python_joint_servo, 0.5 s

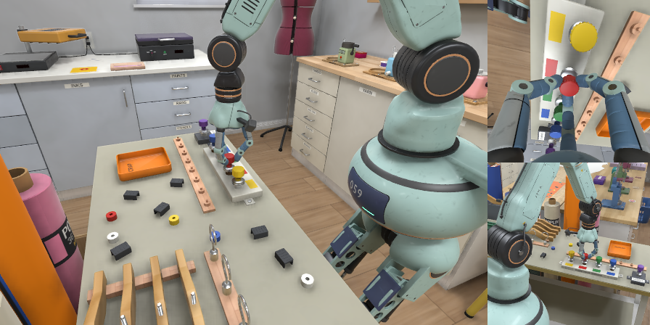R joints 20 22 121 6 29 -13, 374 -139 68, 0 0 -100, 98 -19 0, 21, tips 0 -18 146, 16 10 146, -16 8 146. Torso joints 271. Base. Camera 507 478 412, -23 -84 -50, -96 26 1
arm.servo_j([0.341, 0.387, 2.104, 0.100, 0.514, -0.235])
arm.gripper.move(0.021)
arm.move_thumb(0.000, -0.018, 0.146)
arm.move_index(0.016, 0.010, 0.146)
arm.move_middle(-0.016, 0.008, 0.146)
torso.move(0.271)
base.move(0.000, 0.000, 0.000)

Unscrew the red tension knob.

arm.servo_j([0.339, 0.384, 2.104, 0.098, 0.519, -1.264])
arm.gripper.move(0.006)
arm.move_thumb(0.000, -0.005, 0.140)
arm.move_index(-0.002, -0.002, 0.135)
arm.move_middle(0.004, 0.001, 0.135)
